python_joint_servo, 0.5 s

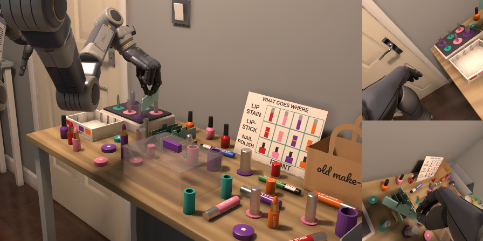R joints -35 43 0 72 -43 -114 80, 522 -45 179, 2 -3 -100, 46 -89 3, 0, tips 15 40 124, 23 53 125, 6 53 125, -10 42 56, -22 41 51. L joints 28 17 18 119 22 -107 -35, 382 379 192, 0 0 -100, -100 0 0, 96, tips 15 12 123, 21 -106 124, 4 -106 125, -13 -107 122, -28 -104 102. Torso joints 648. Base. Camera -341 -1016 539, 68 65 -33, 70 -72 2
right.servo_j([-0.616, 0.757, -0.005, 1.256, -0.748, -1.994, 1.394])
right.gripper.move(0.000)
right.move_thumb(0.015, 0.040, 0.124)
right.move_index(0.023, 0.053, 0.125)
right.move_middle(0.006, 0.053, 0.125)
right.move_ring(-0.010, 0.042, 0.056)
right.move_little(-0.022, 0.041, 0.051)
left.servo_j([0.494, 0.289, 0.317, 2.078, 0.383, -1.864, -0.615])
left.gripper.move(0.096)
left.move_thumb(0.015, 0.012, 0.123)
left.move_index(0.021, -0.106, 0.124)
left.move_middle(0.004, -0.106, 0.125)
left.move_ring(-0.013, -0.107, 0.122)
left.move_little(-0.028, -0.104, 0.102)
torso.move(0.648)
base.move(0.000, 0.000, 0.000)

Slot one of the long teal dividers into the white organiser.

right.servo_j([-0.728, 0.702, -0.108, 1.345, -0.688, -1.915, 1.241])
right.move_thumb(0.017, 0.055, 0.117)
right.move_index(0.021, 0.044, 0.122)
right.move_middle(0.006, 0.047, 0.121)
right.move_ring(-0.011, 0.042, 0.056)
right.move_little(-0.021, 0.040, 0.052)
